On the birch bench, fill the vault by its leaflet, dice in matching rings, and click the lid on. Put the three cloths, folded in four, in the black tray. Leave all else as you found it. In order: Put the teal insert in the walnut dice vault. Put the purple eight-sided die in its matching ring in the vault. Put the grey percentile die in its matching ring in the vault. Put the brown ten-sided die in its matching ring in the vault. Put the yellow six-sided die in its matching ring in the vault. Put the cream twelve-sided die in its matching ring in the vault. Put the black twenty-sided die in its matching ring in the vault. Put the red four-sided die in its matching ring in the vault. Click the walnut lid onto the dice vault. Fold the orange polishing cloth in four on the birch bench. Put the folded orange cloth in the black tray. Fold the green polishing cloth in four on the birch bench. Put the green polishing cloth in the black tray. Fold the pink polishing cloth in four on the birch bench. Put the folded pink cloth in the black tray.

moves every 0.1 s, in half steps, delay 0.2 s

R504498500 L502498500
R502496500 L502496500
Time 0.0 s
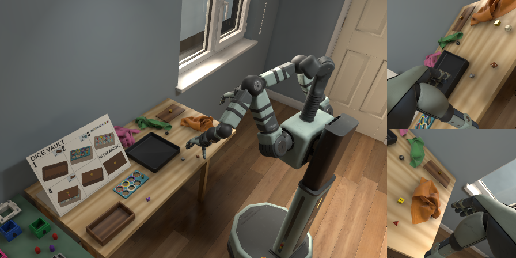C538 R566745618501600501433500574080t513490603i518589604m503590605r489590602e647668606 L526759537501600500567500426081t513510603i518411604m503410605r489410602e576665541

R502488500e498490500 L504488500e498490500
R504476500e498478500 L504474500e498476500
R504464500e498466500 L504462500e496466502
R504456500e498460500 L504454500e500460502
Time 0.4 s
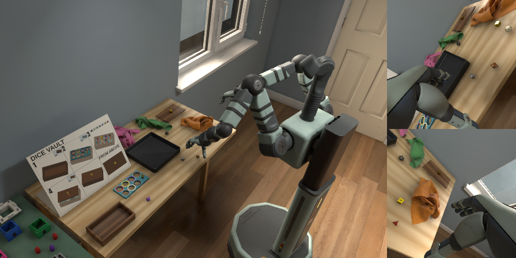C538 R566743618501600501433500574080t513490603i518589604m503590605r489590602e647667606 L525758537501600500567499426081t513510603i518411604m503410605r489410602e576664541

R502446500e500456498 L502446500e504456500
R502446500e500456500 L502448500e504456500
R504450500e500458500 L504452500e502458500
R504458500e498460500 L504458500e498460500
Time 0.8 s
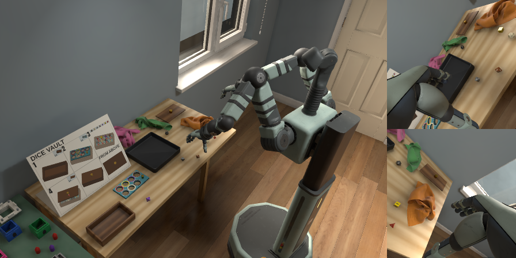C538 R566733618500600501433500574080t513490603i518589604m503590605r489590602e647658605 L525748537501600500567500426081t513510603i518411604m503410605r489410602e577655541

R502460500e498460500 L502458500e496460500
R502458498e496460500 L502456500e496460502
R504454500e498458500 L502454500e498458502
R504458500e498458502 L504458500e496458500
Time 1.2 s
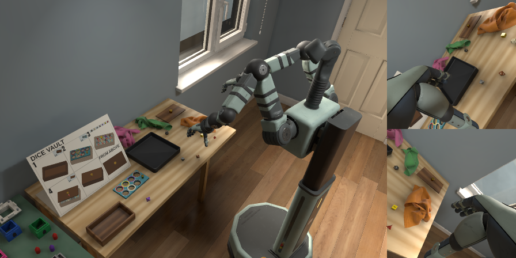C538 R566724618501600501433500574080t513490603i518589604m503590605r489590602e647649605 L525738537501600500567500426081t513510603i518411604m503410605r489410602e578646541

R504458500e496460502 L504458500e496458500
R504458500e496460500 L504456500e496460500
R502456500e498460500 L502456500e498460502
R502458500e498460500 L502456500e498460500
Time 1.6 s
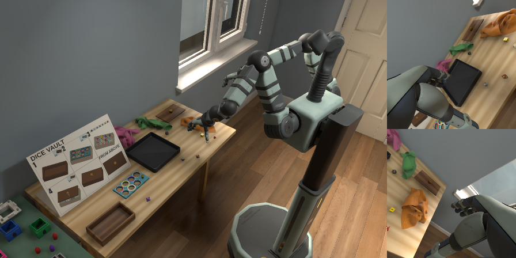C538 R566715618501600501433500574080t513490603i518589604m503590605r489590602e647640605 L526729537501600500567500426081t513510603i518411604m503410605r489410602e577637541

R504458500e498460500 L504456500e498460500
R504456500e498460500 L504456500e498460500
R504456500e498460500 L504458498e498460500
R504458500e498460500 L504458500e496460500
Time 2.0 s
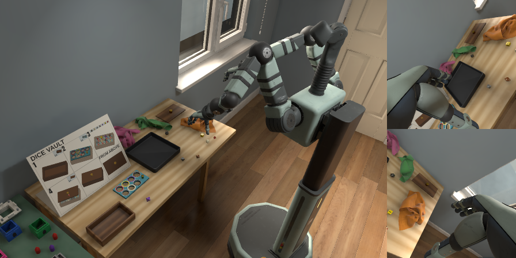C538 R566706618501600501433500574080t513490603i518589604m503590605r489590602e647631605 L525720537501600500567499426081t513510603i518411604m503410605r489410602e577628541

R504462500e496460502 L504460500e494460502
R504470500e492464502 L502468500e488464503
R502480500e494476502 L502480500e488478501
hold
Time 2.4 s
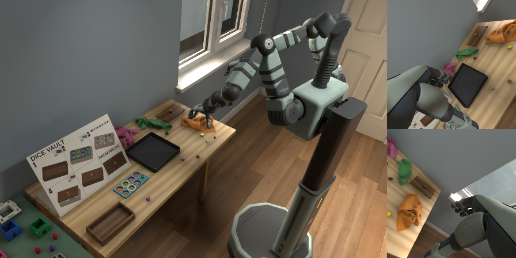C538 R566698618501600501433500574080t513490603i518589604m503590605r489590602e647622605 L526712537501600500567500426081t513510603i518411604m503410605r489410602e577619541

hold
hold
R506496500
hold
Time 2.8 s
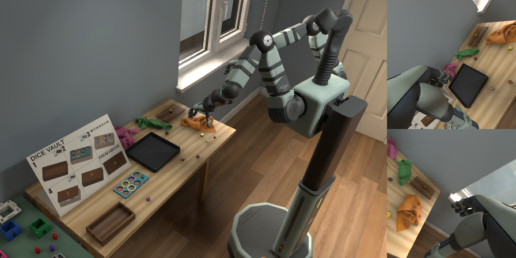C538 R566697618501600501433500574080t513490603i518589604m503590605r489590602e646619606 L525711537501600500567499426081t513510603i518411604m503410605r489410602e576616541

hold
B502505500
B505514500
L500500498 B509524500
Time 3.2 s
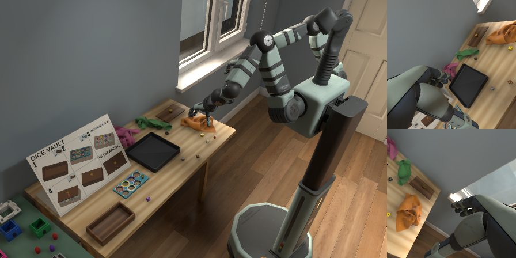C538 R566696618501600501433500574080t513490603i518589604m503590605r489590602e647619606 L525711537501600500567500426081t513510603i518411604m503410605r489410602e576616541

B512533500
B515541500
R494500494 B517548500
B519553500
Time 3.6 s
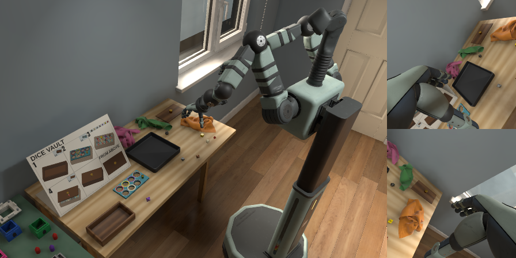C538 R556696614500600501433500574080t513490603i518589604m503590605r489590602e637619602 L515710533501600500567500426081t513510603i518411604m503410605r489410602e567616537

B520556500
B521557500
B521557500
B521556500
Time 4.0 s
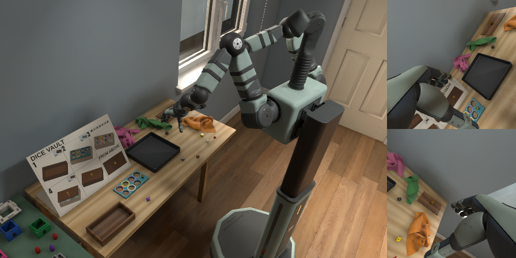C538 R533696605501600501433500574080t513490603i518589604m503590605r489590602e616619593 L492711523501600500567499426081t513510603i518411604m503410605r489410602e546616528

B519553500
B517548500
B515541500
B512534501
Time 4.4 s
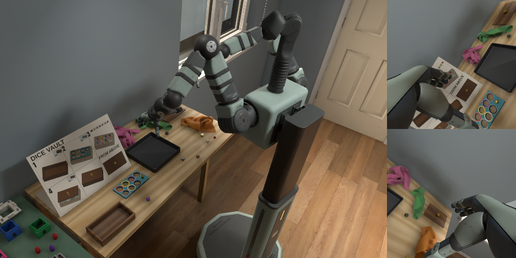C538 R509697595501600501433500574080t513490603i518589604m503590605r489590602e593619584 L469711513501600500567499426081t513510603i518411604m503410605r489410602e522616519

B509525501
B506516500
hold
hold
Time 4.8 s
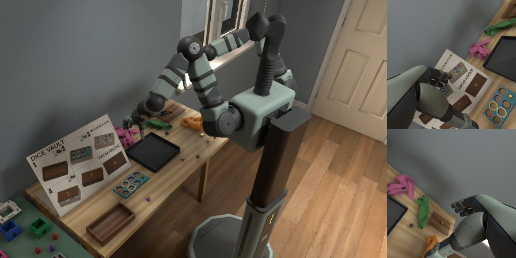C538 R496696589501600501433500574080t513490603i518589604m503590605r489590602e579619578 L456711508501600500567499426081t513510603i518411604m503410605r489410602e508616513

hold
hold
hold
hold
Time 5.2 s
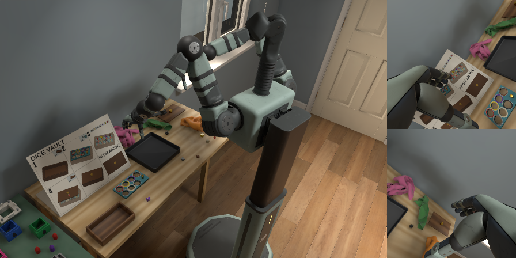C538 R497696590500600501433500574080t513490603i518589604m503590605r489590602e577619577 L456710508501600500567500426081t513510603i518411604m503410605r489410602e507616512

hold
hold
hold
hold
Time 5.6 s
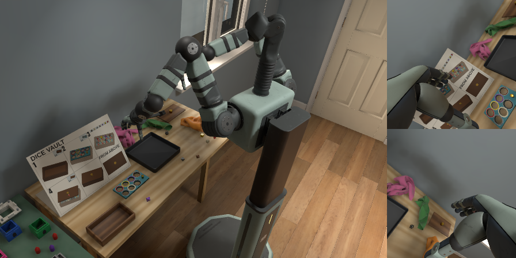C538 R496696589501600501433500574080t513490603i518589604m503590605r489590602e576619577 L455711507501600500567499426081t513510603i518411604m503410605r489410602e506616512

Li499500500m500506500r500501500
Li498500500m500528495r500517501
Li496500500m501547477r501544490
Li496500500m502543464r502553464
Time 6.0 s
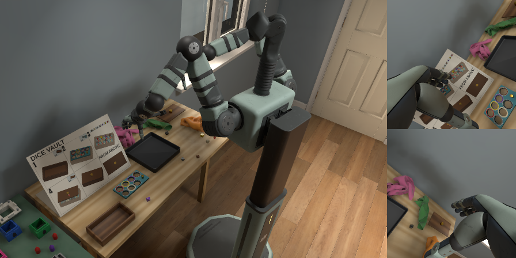C538 R496696590500600501433500574080t513490603i518589604m503590605r489590602e577619577 L456710508501600500567500426081t513510603i517411604m503415605r489411602e506616512

L504498500m503523467r502536457
Lr501512466
Lm500502493
Lm500500495r500500494
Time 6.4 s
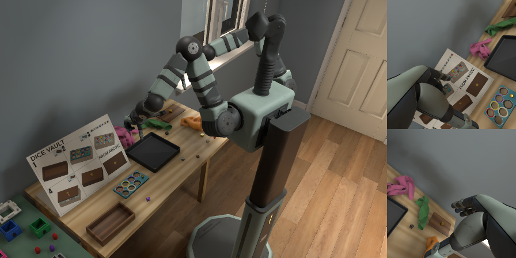C538 R496696589501600501433500574080t513490603i518589604m503590605r489590602e577619577 L455711508501600500567499426061t513510603i513412604m505463569r491467565e506616512

R504500502 L502500500t500498501i500502501r500500498
R514508511500496500500 L502510502500496500500t500495501i500505501m500500498
R529516527500494500500 L504520506500490500500t500492501i500508501
R544524544500490500500 L508532508500486500500t500490501i500510500
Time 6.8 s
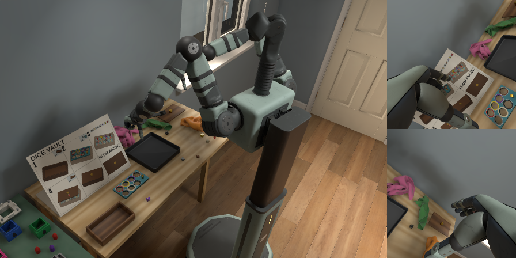C538 R496697590501600501432500574080t513490603i518589604m503590605r489590602e577619577 L455711508501600500567500426059t513510603i513413605m505463563r491467556e506616512

R554530556498488502500 L508540510500482500500t500490501i500510500
R559532560498486502500 L506544512500482500500t500493500i500510500
R559534560500486500500 L504544510500482502500t500496499i500510500
R558534558500486500500 L504546510500480502500t500497498i500505500
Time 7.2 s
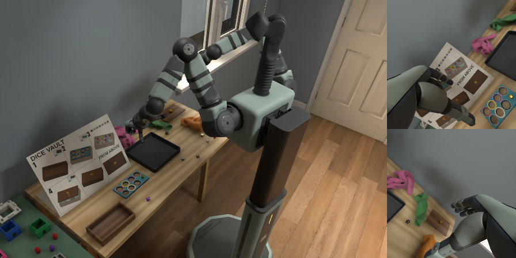C538 R505702600500600500427500568080t513490603i518589604m503590605r489590602e583618586 L456719509501600500575499434040t513498606i513426605m505463563r491466556e503619515

R556532556500486500500 L504546508500480500500t500494499i500504500
R556532558500486500500 L506546510500480500500t500491500i500504500
R559534560500486500500 L506544510500480502500t500498500
R559534560498486502500 L506544512500482502500t500487499i501515497m500500498r500500498e486546549
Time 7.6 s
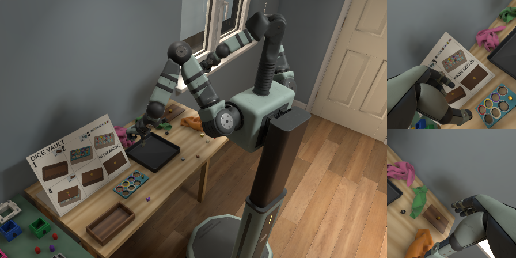C538 R517710612500600501420500560080t513490603i518589604m503590605r489590602e593619598 L456729512501600500584499445031t513492604i513434606m505463563r491466556e498625520

R558532558498486502500 L506544512500482500500t500499500i500501500m500500499r501500500
R562532553500486500500 L506546512500482500500t500497500m500500501
R564532547500486500500 L504544510500480502500m500500501r500500501
R568530543500486500500 L504544508500480502500
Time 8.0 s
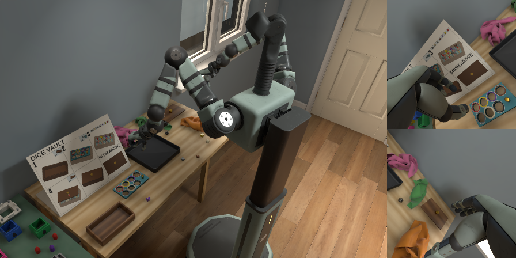C538 R529717625500600500414500551080t513490603i518589604m503590605r489590602e605625611 L457739514501600500591499458020t513485604i513441605m505463561r492467555e495634529

R570528541500486502500e580542535 L504544508500480500500
R572528541500486502500e581544531 L504546508500482500500
R572530541500484500500e575544523 L504546510500482500500e526554551
R570530539502484500500 L504546510500480500500e528548543
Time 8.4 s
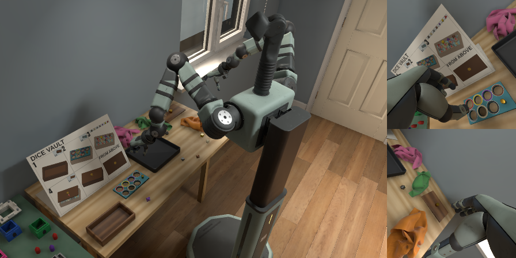C538 R544724635499600500409500542080t513490603i518589604m503590605r489590602e621632619 L458749516501600500596499472022t513485605i513437605m505463562r492466556e497645540

R570530539502484500500 L502546508500480500500e525542535
R570530539500486500500 L502544508500480502500e519536525
R570530539500486500500 L502546508500480502500e515534521
R570530541502486500500 L502546508500480502500e511534518
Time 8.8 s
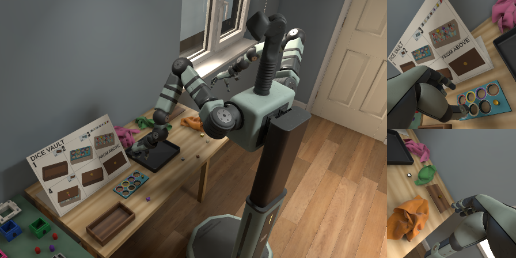C538 R559731644500600500405500532080t513490603i518589604m503590605r489590602e638641622 L458759518501600500599499485022t513485605i513437605m505463562r492466556e501655549

R570530541502484500500 L502546508500480500500e503532512
R570530539500484500500 L502546508500480500500e494530504
R570530539500486500500 L502546508500480500500e490530500
R570530539502486498500 L502546506500480500500e484528497
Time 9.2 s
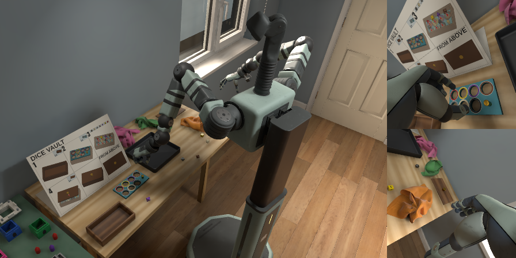C538 R574738653499600500402499521080t513490603i518589604m503590605r489590602e650650621 L459768521500600500600500499022t513485605i513437605m505463562r492466556e503662552

R566528537502486498500 L502544506500480502500e480530493
R553524530500488500500 L500536504500484502500e482524493
R539518518500492500500 L500524502500490500500e488516495
R520506507 L502512500e494510496
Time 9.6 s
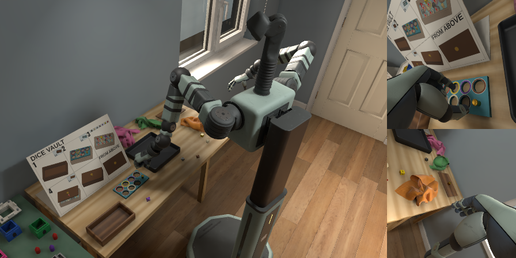C538 R589744662500600500401500510080t513490603i518589604m503590605r489590602e655655620 L460778523500600500599500514022t513485605i513437605m505463562r492466556e499667552

hold
hold
R500498496
R500498498
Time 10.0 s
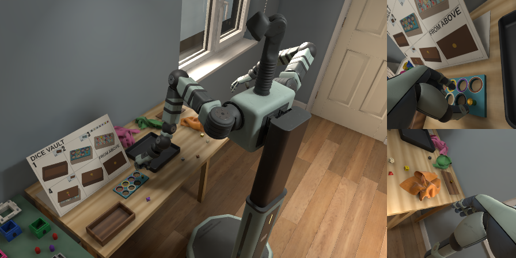C538 R593746664500600500400500508080t513490603i518589604m503590605r489590602e656657621 L460781523500600500599500517022t513485605i513437605m505463562r492466556e498670551

hold
hold
L500498496
hold
hold
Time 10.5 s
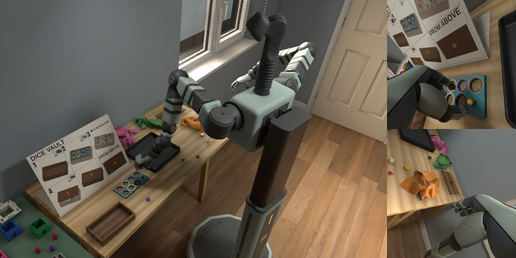C538 R593746664500600500400500508080t513490603i518589604m503590605r489590602e656657621 L460780523500600499599500516022t513485605i513437605m505463562r492466556e498670551

hold
L500504498t500498500i500501500
L500508498t500491499i500508499m500500499r500500499
L500510496t500497500i500502500m499500500r500499500
L500510496t500491498i500508498m500500499r500500499
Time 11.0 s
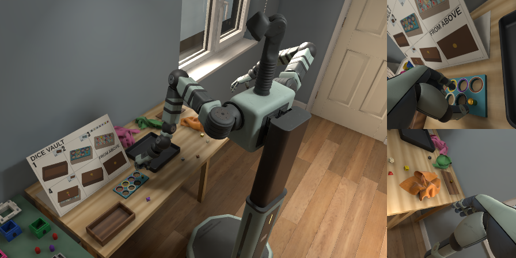C538 R593746664500600500400500508080t513490603i518589604m503590605r489590602e656657621 L460781523500600500599500516021t513484605i513437605m505463562r492466556e498670551

L502512496502498500500t500502500i500498500m500500501r500500501
L502512496
L500512498
L500510498
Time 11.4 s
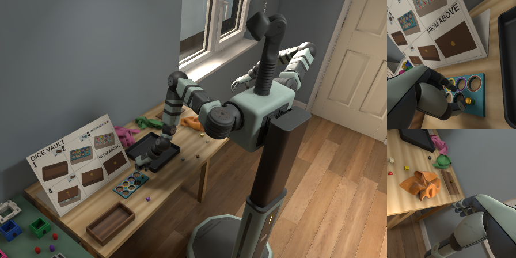C538 R593746664500600500400500508080t513490603i518589604m503590605r489590602e656657621 L460783523500600500599500517011t513477603i513444604m505464562r492466555e497672551

L502510496
L502512496
L500512498
L500512498
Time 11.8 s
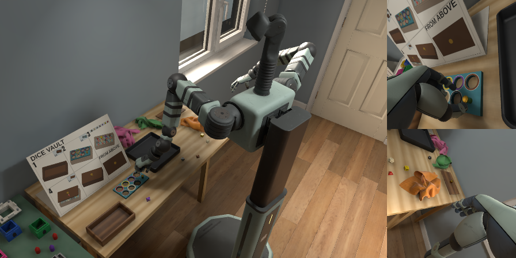C538 R593746664500600500400500508080t513490603i518589604m503590605r489590602e656657621 L460785523500600500598500517017t513481604i513440605m505464563r492466556e497675551

L500512498
L500512498
L500510498
L500510496
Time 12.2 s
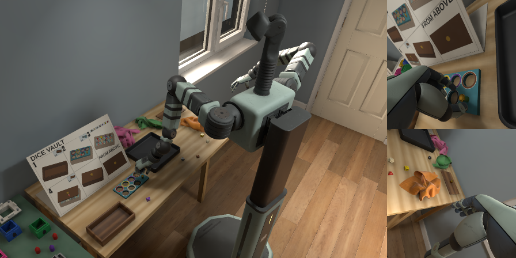C538 R593746664500600500400500508080t513490603i518589604m503590605r489590602e656657621 L460788523500600500598500517017t513481604i513440605m505464563r492466556e496677551

L500510496
L500512498
L500512498
L500510498
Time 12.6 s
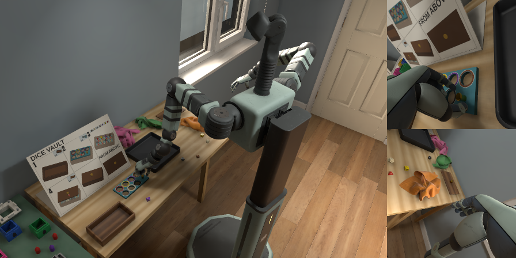C538 R593746664500600500400500508080t513490603i518589604m503590605r489590602e656657621 L460790523500600500598500517017t513481604i513440605m505464563r492466556e496680550

L500508498
hold
hold
L500500498
